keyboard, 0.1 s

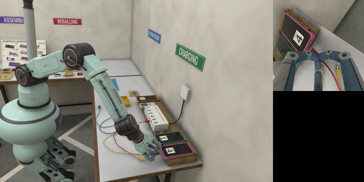R 123 667 611, 57 81 14, -78 59 -21, 1, tips 0 -7 132, 8 4 133, -8 4 133. Base. Camera 708, 2 46 89, 100 -5 0

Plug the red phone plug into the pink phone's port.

> d2 w1 x1
